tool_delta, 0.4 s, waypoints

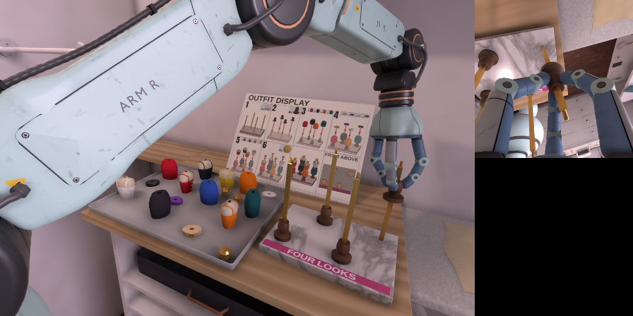R 326 227 486, 8 97 -25, 35 -26 -90, 19, tips 0 -15 146, 15 9 146, -17 10 146. Base. Camera 385, 1 36 93, 100 -3 0

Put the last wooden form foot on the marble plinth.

R502486542466501500485t500507497i489494494m513494494 B500500500
